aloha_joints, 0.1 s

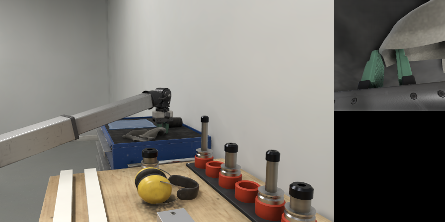R joints -27 101 371 374 0 -101 -69, 1060 583 75, 0 0 -100, -99 -10 0, 23. Camera 652 -731 369, 31 94 -14, 95 -31 0
[-0.479, 1.758, 0.371, 0.374, -0.005, -1.758, -1.197, 0.24]

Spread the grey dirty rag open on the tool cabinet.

[-0.479, 1.757, 0.370, 0.373, -0.004, -1.751, -1.197, 0.20]
